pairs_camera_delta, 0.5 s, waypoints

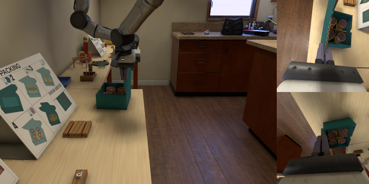R -60 -69 981, 2 88 47, -99 -3 10, 2. L -40 -137 1233, -4 88 -46, -100 -2 5, 2. Base. Camera 1256, 1 -94 -35

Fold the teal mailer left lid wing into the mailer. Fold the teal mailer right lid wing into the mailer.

R: position x=-20 y=+0 z=+4 rotation rx=+0.3 ry=+18.6 rz=+5.7 grip=-2 | L: position x=-24 y=+2 z=-1 rotation rx=-0.5 ry=-17.8 rz=-7.9 grip=-2 | base forward=+0 left=+0 turn_left=+0.0
